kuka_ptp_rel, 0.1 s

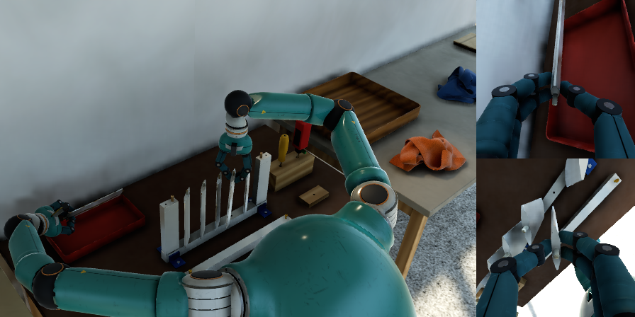R joints 112 58 -62 105 -78 102 28, 466 -109 1003, 0 0 -100, -69 -73 -1, 4, tips 0 -11 145, 12 11 146, -12 11 146. L joints 83 64 -69 53 -30 46 147, 720 290 848, 50 -68 -54, -80 -13 -58, 4, tips 0 11 144, 12 -10 146, -12 -10 146. Torso joints 408. Base. Camera -460 610 1935, 63 -50 -60, -59 -81 6

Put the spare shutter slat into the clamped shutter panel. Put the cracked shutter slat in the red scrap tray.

R: PTP_REL {A1 -0.35, A2 0.40, A3 -0.05, A4 -0.94, A5 -0.40, A6 0.04, A7 -1.47}
R: GRIP(0.0)
L: PTP_REL {A1 -0.25, A2 -0.51, A3 0.14, A4 -0.72, A5 0.09, A6 0.15, A7 -0.49}
L: GRIP(0.0)
